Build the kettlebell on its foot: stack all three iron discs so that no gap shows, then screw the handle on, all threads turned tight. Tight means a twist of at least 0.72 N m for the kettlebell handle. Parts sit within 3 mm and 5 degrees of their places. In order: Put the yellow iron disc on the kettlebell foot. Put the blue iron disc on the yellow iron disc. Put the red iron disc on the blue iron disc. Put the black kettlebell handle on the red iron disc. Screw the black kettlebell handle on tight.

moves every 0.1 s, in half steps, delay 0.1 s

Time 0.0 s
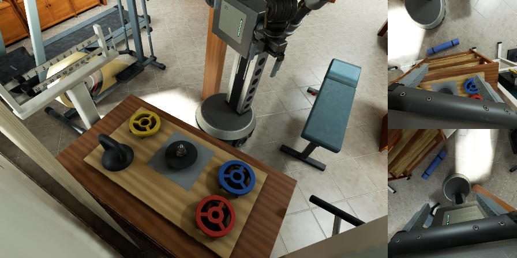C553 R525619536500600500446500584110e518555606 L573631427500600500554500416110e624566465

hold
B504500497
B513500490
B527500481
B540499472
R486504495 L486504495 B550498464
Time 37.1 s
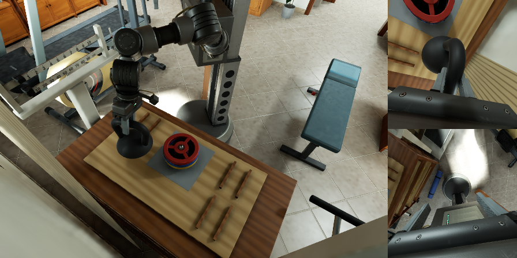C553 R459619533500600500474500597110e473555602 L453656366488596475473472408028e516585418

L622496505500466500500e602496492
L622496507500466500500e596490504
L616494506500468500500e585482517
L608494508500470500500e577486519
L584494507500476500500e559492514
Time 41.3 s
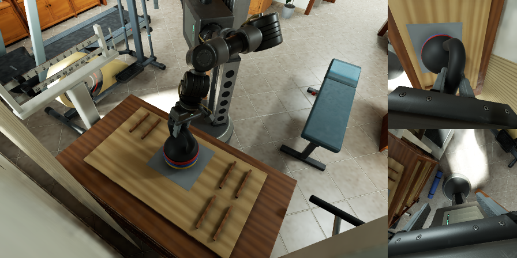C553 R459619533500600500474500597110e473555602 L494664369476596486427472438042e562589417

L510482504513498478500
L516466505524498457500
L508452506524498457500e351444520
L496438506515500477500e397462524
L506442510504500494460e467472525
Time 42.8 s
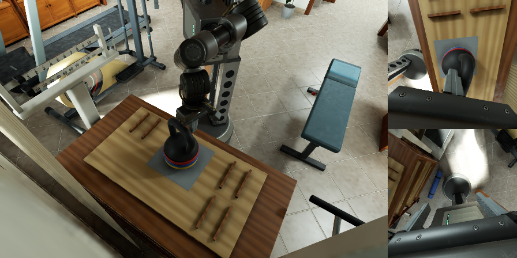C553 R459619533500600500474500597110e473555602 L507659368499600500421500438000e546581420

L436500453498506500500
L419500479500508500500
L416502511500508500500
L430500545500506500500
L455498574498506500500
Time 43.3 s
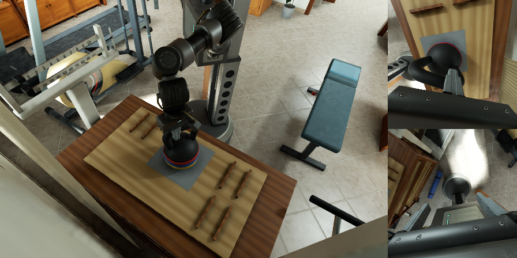C553 R459619533500600500474500597110e473555602 L491659362500600501418501443000e528583417

L489496586500506500500
L527496583500506502500
L558498560500506502500
L581498535500506500500
L584500501502506498500
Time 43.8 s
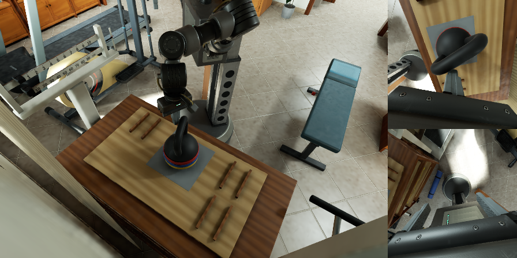C553 R459620533500600500474500597110e473555602 L493659379499600499415499448000e541580420

L575500465502506498500
L553500436500506500500
L523500417500506500500
L487502417500506500500
L453504430500506498500
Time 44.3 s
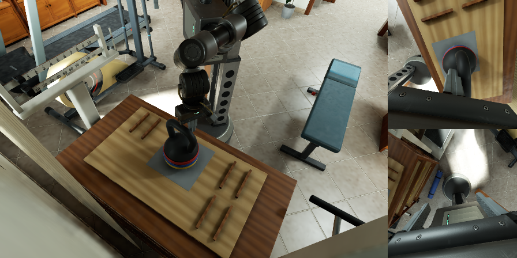C553 R459619534500600500474500597110e473555602 L506659368499600501412500453000e547581420

L428502457498506498500
L414502491498506500500
L421500527498506502500
L438500558500506502500
L467498579500506500500
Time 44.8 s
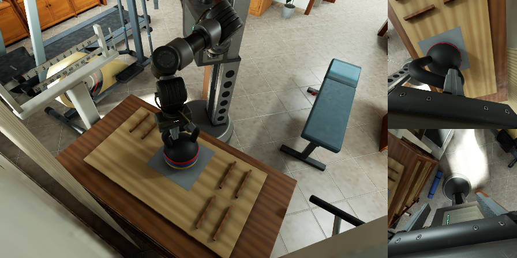C553 R459619533500600500474500597110e473555602 L489660365500600500409500458000e528582418

L501496588500506500500
L537496577500506500500
L568498555500506502500
L585500521502506500500
L587500487502506500500
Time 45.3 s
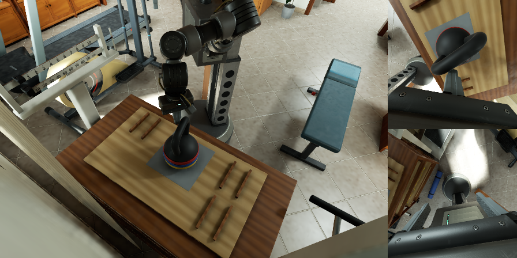C553 R459619534500600500474500597110e473555602 L497659380500600500407499463000e546580420

L568500453502506500500
L543502428500506500500
L507502416500506498500
L473502421498506498500
L442502442498506500500
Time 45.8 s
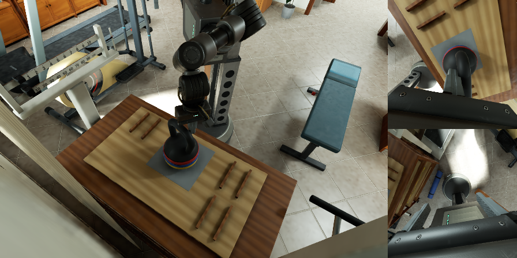C553 R459619534500600500474500597110e473555602 L506659367500600501405500468000e545581419

L421502469498506500500
L416500503500506500500
L423500537500506500500
L446500562500506502500
L473498573500508502500
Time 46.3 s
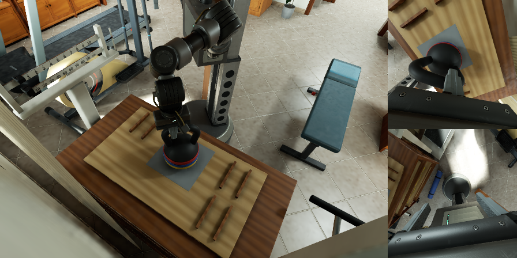C553 R459619533500600500474500597110e473555602 L489660365501600500404501473000e527583417

L497496566500508502500
L512498551500506500500
L515484531500504500500
L508456512
L508440496500500500540
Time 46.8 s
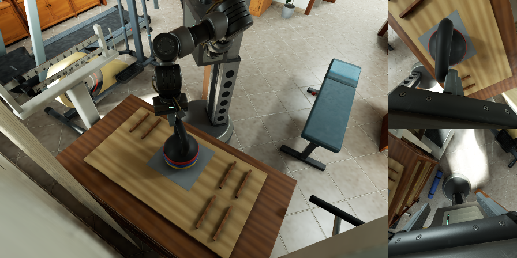C553 R459619533500600500474500597110e473555602 L488656377500600500402500478000e535578421

L521450485500500500540
L535472475500500500540
L545492468502500500540
L537500471500500500540
L521500483500500500528
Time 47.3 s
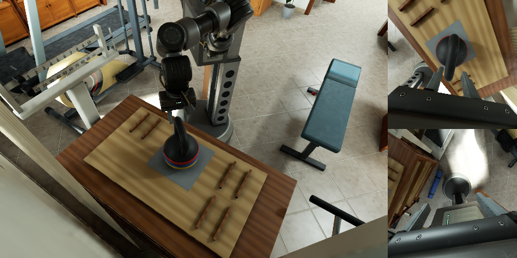C553 R459619533500600500474500597110e473555602 L495650372500600500402500478049e535576424

hold
hold
hold
hold
hold
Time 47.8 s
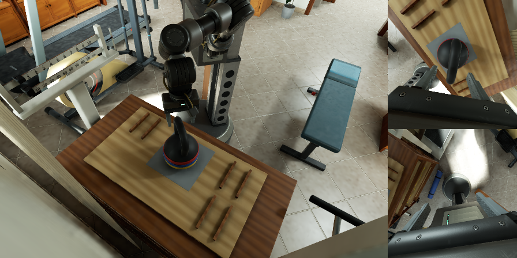C553 R459619534500600500474500597110e473555602 L497649371500600500402500478070e535576423

L500502500
L500502500
hold
hold
hold
L500522500500494500490
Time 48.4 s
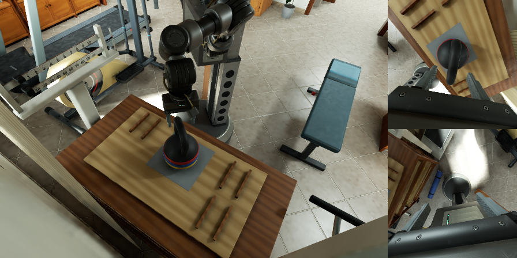C553 R459619533500600500474500597110e473555602 L497650370500600500402500478070e536576423

L498542500500488500500
L500550500500488500500
L500540498500494500460
L500526500500498500460
L500510502500506500460
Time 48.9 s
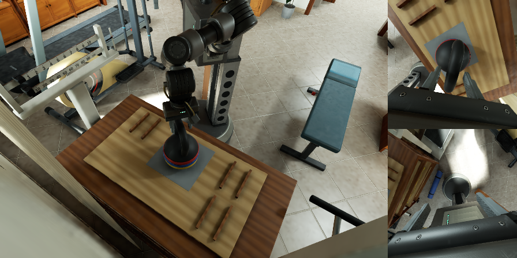C553 R459619533500600500474500597110e473555602 L497658370500600500404500471046e539581419

L500502504500544500468
L502500504500588500500
L502500504500612500500
L502500504500616500500
L502500504500620498500e492490510
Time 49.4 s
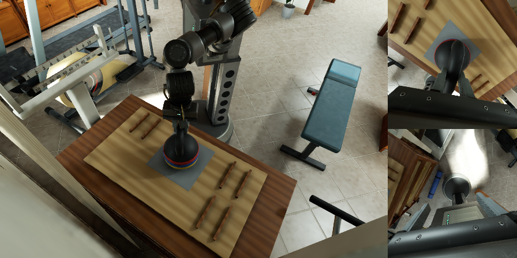C553 R459619533500600500474500597110e473555602 L496660370499600500402500519028e538579421

L502500504500620498500e498498502
L504500502500618498500e500500500
L504500502500616500500e498498502
L504500502500604500500e500500500
L504500502500588500500
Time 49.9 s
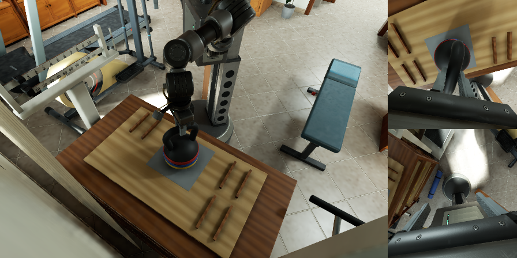C553 R459620533500600500474500597110e473555602 L496660370500600500465500593028e536578422

L504500500500574500500e502502498
L504500500500560500500
L504500500500542500500
hold
hold
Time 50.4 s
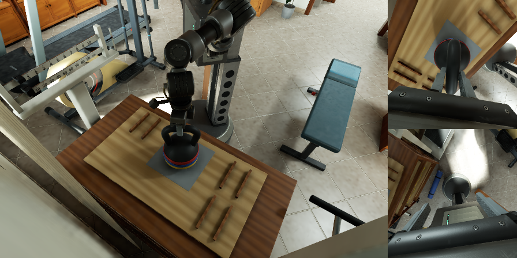C553 R459619533500600500474500597110e473555602 L496660370500600500518500598031e537578422

hold
L502500500500504498540
L502498500500500498540
L500496500500498500540
L498492500
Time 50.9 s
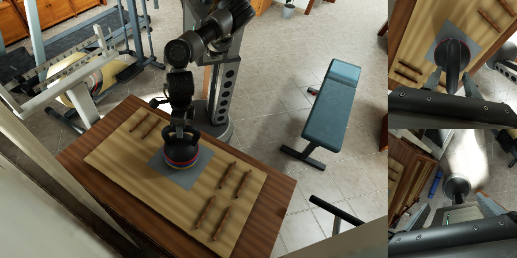C553 R459619533500600500474500597110e473555602 L497660370500600500517500598057e536577422

L500470502e498494504
L502444504e494488512
L505418518e495472530
L511412536e500458546
L521426565e532456553
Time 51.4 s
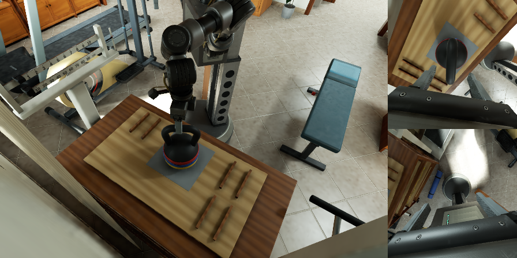C553 R459619533500600500474500597110e473555602 L497648372500600500518500598075e536575425

L529456585
L527476579
L522488557
L511496530
hold
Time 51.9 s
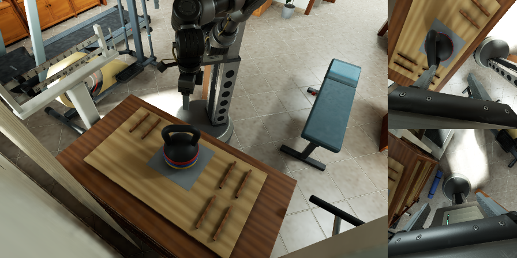C553 R459619534500600500474500597110e473555602 L503638389500600499518501598075e547567436

hold
hold
hold
hold
hold
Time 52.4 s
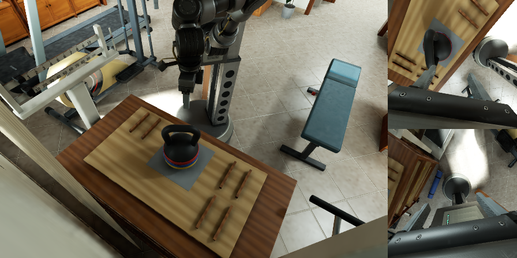C553 R459619533500600500474500597110e473555602 L503638389500600500518500598075e548567436

hold
L500498502
L500498502
hold
hold
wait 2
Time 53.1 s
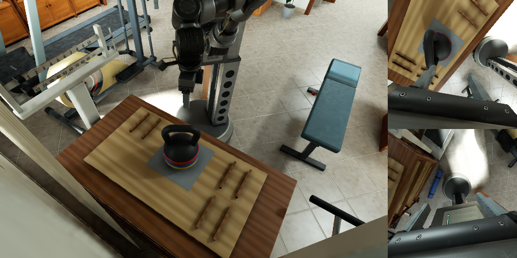C553 R459619533500600500474500597110e473555602 L503638389500600500518500598075e548567436

hold
hold
hold
hold
hold
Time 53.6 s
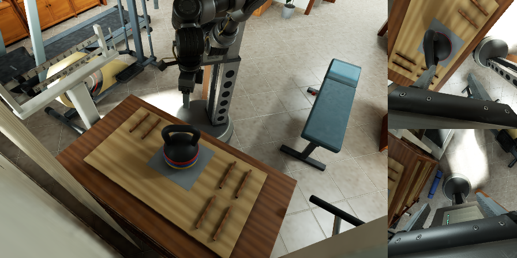C553 R459619533500600500474500597110e473555602 L503638389500600500518500598075e548567436

done
